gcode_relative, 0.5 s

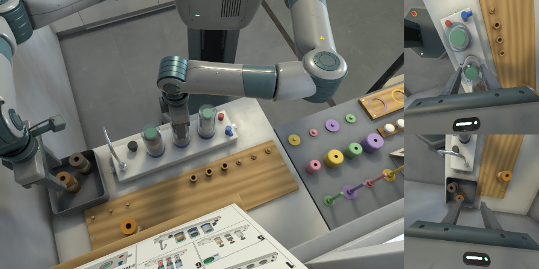R 706 -403 242, 0 0 -100, 93 38 0, 55. L 512 -117 132, 0 0 -100, 98 20 0, 57. Base. Camera 933 -56 964, -43 1 -90, -1 100 1

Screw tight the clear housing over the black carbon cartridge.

T2 G91 G1 X0.0 Y0.0 Z0.0 A0.0 B0.0 C17.6 S66.7
